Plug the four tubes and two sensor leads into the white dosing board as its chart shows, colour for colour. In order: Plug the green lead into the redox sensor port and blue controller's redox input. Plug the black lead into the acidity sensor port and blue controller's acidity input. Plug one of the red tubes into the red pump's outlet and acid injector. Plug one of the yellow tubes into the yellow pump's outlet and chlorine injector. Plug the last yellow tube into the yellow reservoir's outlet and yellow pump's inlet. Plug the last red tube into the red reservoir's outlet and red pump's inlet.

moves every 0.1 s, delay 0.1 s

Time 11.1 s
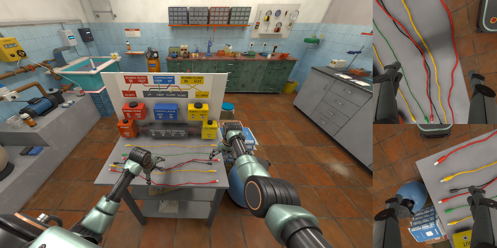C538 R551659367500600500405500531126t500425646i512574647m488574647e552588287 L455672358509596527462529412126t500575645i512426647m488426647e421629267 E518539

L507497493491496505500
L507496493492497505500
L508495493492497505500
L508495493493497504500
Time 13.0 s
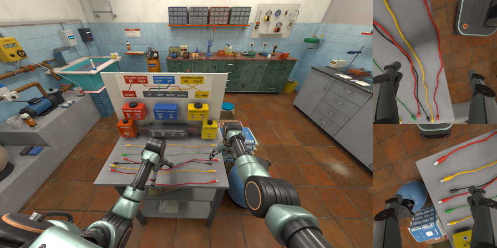C538 R551659366500600500405500531126t500425646i512574647m488574647e552588287 L462668352493600503469500405126t500575645i512426647m488426647e441630277 E518539

R506499493500504500500t500506500i500494500m500494500 Lt500493500i500507500m500507500
R513500488501508500500t500512500i500488500m500488500 Lt500488500i500512500m500512500
R521502481501512500500 Lt500488500i500512500m500512500
R527502477500516500500t500510499i500490499m500490499 Lt500490500i500511500m500511500
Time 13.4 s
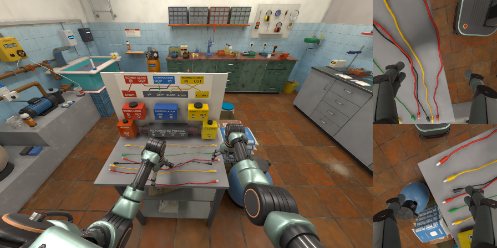C538 R555659364500600501408500538115t500433646i512565647m488565647e552593284 L462668351493600503469500405114t500566646i512435647m488435647e441630276 E518539

R530503475500518500500t500507500i500489500m500489500 Lt500493500i500511500m500511500
R531503474500519500500t500506500i500489500m500489500 Lt500495500i500511500m500511500
R531504473500519499500t500505500i500488500m500488500 L500499499499500500500t500495500i500511500m500511500
R529503475501519499500t500506500i500489500m500489500 Lt500494500i500511500m500511500
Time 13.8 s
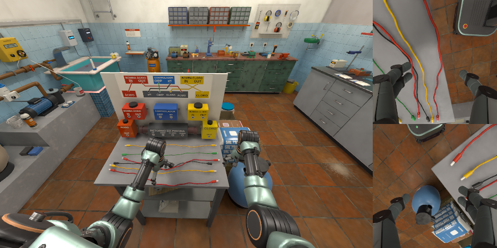C538 R567661354500600501421500561093t500442646i512553647m488553647e554607276 L462668352493600502469500405093t500558646i512448647m488448647e441630277 E518539

R529503474501519499500t500507500i500488500m500488500 Lt500493500i500511500m500511500
R530503473500519500500t500508500i500488500m500488500 Lt500492500i500511500m500511500
R529503473500519500500t500509500i500488500m500488500 Lt500491500i500512500m500512500
R530503474500519499500t500509500i500488500m500488500 Lt500491500i500512500m500512500
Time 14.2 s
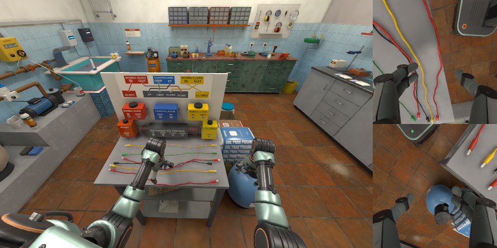C538 R578662344501600502438499579075t500449646i512541647m488541647e559615267 L462668352493600502469499405075t500551646i512459647m488459647e441630277 E518539

R529503474500519499500t500509500i500488500m500488500 Lt500491500i500512500m500512500
R529503474500519499500t500509500i500488500m500488500 Lt500491500i500513500m500513500
R529503474500519499500t500511500i500494500m500494500 Lt500489500i500507500m500507500
R529503474500519498500t500512500i500494500m500494500 Lt500488500i500506500m500506500
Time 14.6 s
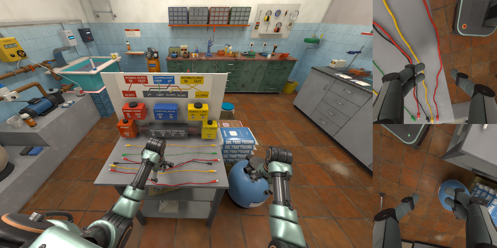C538 R592664333503600501466500594047t500461646i512525647m488525647e566621258 L461668352493600502469499405047t500539646i512474647m488474647e441630277 E518539

R529503474500519499500t500512500i500496500m500496500 Lt500487500i500504500m500504500
R529503474500519499500t500509500i500499500m500499500 Lt500494499i500502499m500502499
R529503474500519499500t500509498i500491498m500491498 Lt500491497i500509498m500509498
R529503473500519499500t500504500i500499500m500499500 Lt500496500i500501500m500501500
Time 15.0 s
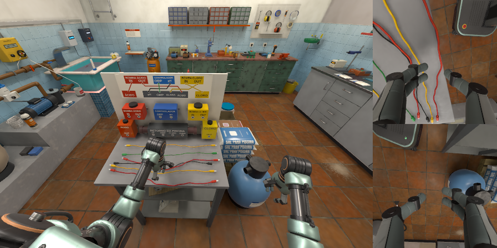C538 R605666322505600500494500600031t500474646i512522647m488522647e575624249 L461668352493600502469499405031t500527646i512479647m488479647e441630277 E518539

R529503474500519499500t500508498i500494499m500494499 L500498498t500492498i500505499m500505499
R529503475500519499500t500501501i500503501m500503501 Lt500484495i500510496m500510496
R528503476500518499500 L500499499t500499501i500498501m500498501
R526502478500516499500t500498501 Lt500504502
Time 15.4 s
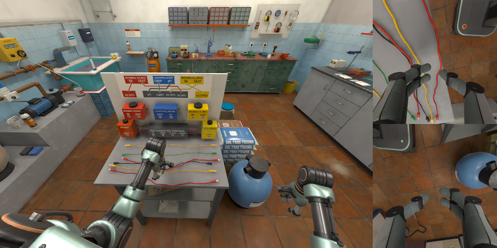C538 R617667311506600499522500598021t500480645i512518646m488518646e586625240 L462668352493600502469499405011t500514642i512487644m488487644e441630277 E518539

R519501482500513499500
R513500487500509500500
R506500493500504500500 Li500498500m500498500
hold
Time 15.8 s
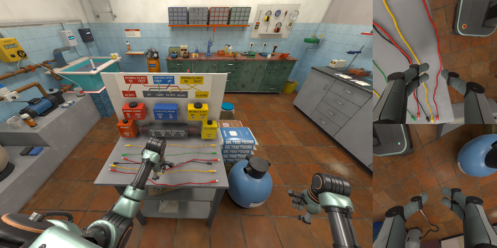C538 R625668305507600498538500593025t500478646i512521647m488521647e593623233 L462668352493600502469499405024t500521645i512481647m488481647e441630278 E518539

hold
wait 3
R499498499
hold
hold
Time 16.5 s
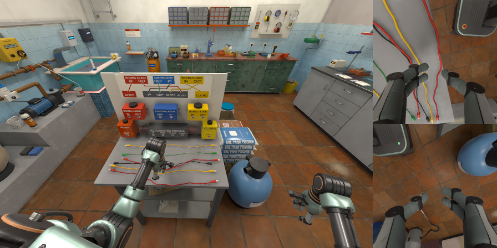C538 R625668305507600498538500593025t500478646i512521647m488521647e593623233 L462668352493600502469499405025t500522645i512479647m488479647e441630278 E518539

hold
B502502501
B508507506
B516515512
B525523518
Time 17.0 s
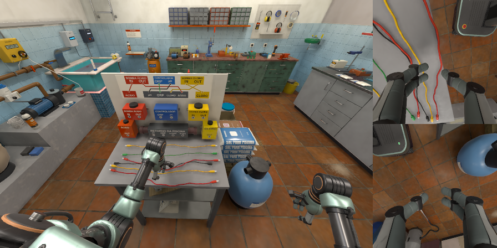C538 R625668305507600498538499593025t500478646i512521647m488521647e593623234 L461668352493600502469500405025t500522645i512479647m488479647e440630279 E518539

B533531523
B538537528
B543542532
R498498499 B546544534
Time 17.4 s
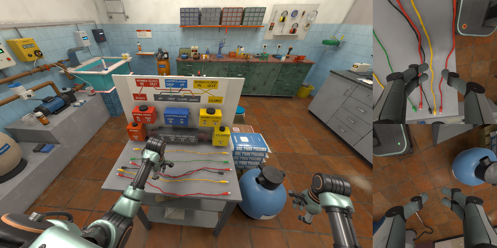C538 R624668306506600498538500593025t500478646i512521647m488521647e592623234 L461668352493600502469499405025t500522645i512479647m488479647e440630279 E518539

B548546535
B547546535
B546545535
B543542532
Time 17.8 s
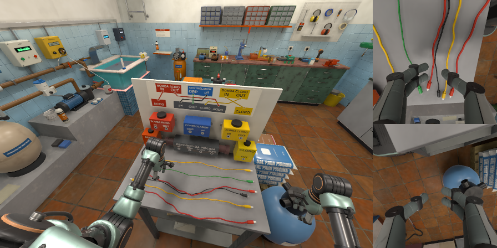C538 R625668305507600498538500593025t500478646i512521647m488521647e593623232 L461668352493600502469499405025t500522645i512479647m488479647e441630277 E518539

B540538529
B534532525
B527526521
B519518514
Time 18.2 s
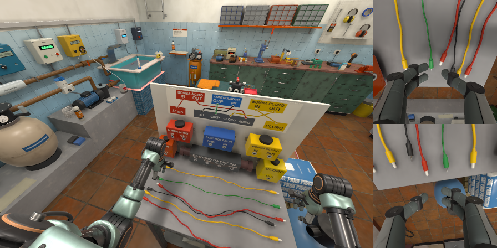C538 R625668304507600497538500593025t500478646i512521647m488521647e594623231 L462668351493600501469499405025t500522645i512479647m488479647e442630276 E518539

B511510508
hold
hold
hold
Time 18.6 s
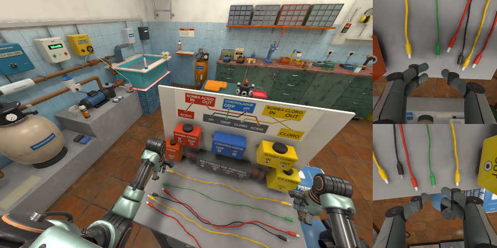C538 R625668304507600497538500593025t500478646i512521647m488521647e594623231 L462668351493600501469499405025t500522645i512479647m488479647e442630276 E518539

hold
hold
hold
hold
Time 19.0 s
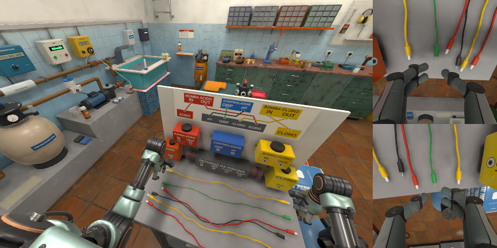C538 R625668305507600498538500593025t500478646i512521647m488521647e593623233 L461668352493600502469500405025t500522645i512479647m488479647e441630278 E518539

hold
hold
hold
R496506500500498500500 L504506497500499500500
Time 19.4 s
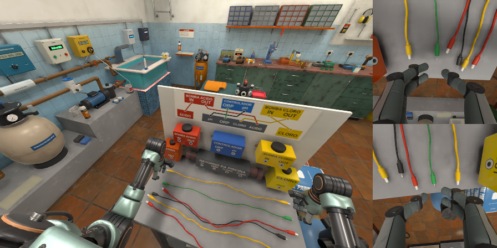C538 R625668305507600498538500593025t500478646i512521647m488521647e593623233 L462668352493600502469499405025t500522645i512479647m488479647e441630278 E518539

R492514501500496500500 L509513496500498500500
R489521501500494500500 L515520493500498500500
R488524500500493500500 L517523491501497500500
R490523500500494500500 L514523492
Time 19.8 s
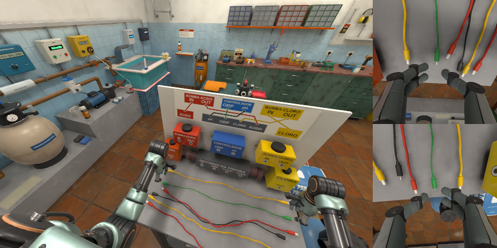C538 R623672305507600498534500594025t500478646i512521647m488521647e591625232 L464672351493600501471499404025t500522645i512479647m488479647e445631275 E518539

R494518499 L508518496
R497515499500498500500 L504516498500499499500
R499514500 L501515499
R499513500 L499514499
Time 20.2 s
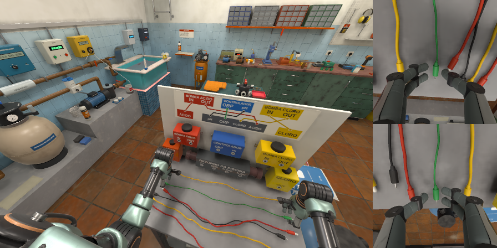C538 R620682305507600498527500596025t500478646i512521647m488521647e586627233 L470682348493600502473500404025t500522645i512479647m488479647e449631272 E518539

R499511499 L499512499
R499506499 L499506499
hold
hold
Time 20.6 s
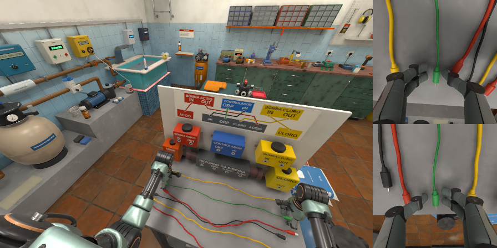C538 R620687306507600498527500596025t500478646i512520646m488521647e586627233 L470687349494600502474500404025t500522645i512480646m488479647e449632272 E518539

hold
hold
hold
hold
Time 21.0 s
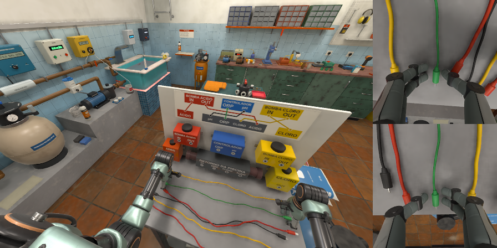C538 R620687306507600498527500596025t500478646i512520646m488521647e586627233 L470687349494600502474501404025t500522645i512480646m488479647e449632272 E518539

hold
Rt500506500i500496501m500494500 L499502498t500495500i500504501m500506500
hold
R499502498i500495500 Lt500495500i500504500
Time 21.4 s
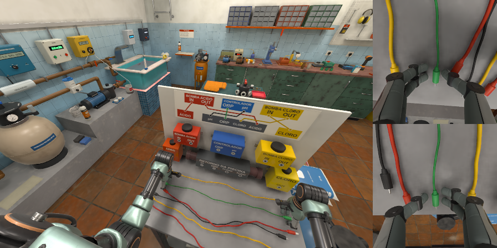C538 R620687306507600498527500596024t500479646i512520646m488520647e586627233 L470687349494600502474501404024t500521645i512480646m488480647e449632272 E518539

R499503498t500506500i500494500m500494500 L499503498499500501500t500495500i500506500m500506500
Rt500505500i500494500m500494500 Lt500495500m500506500
Rt500506500m500494500 Lt500495500m500506500
Rt500500499i500495500m500499499 Lt500501500i500505500m500501499
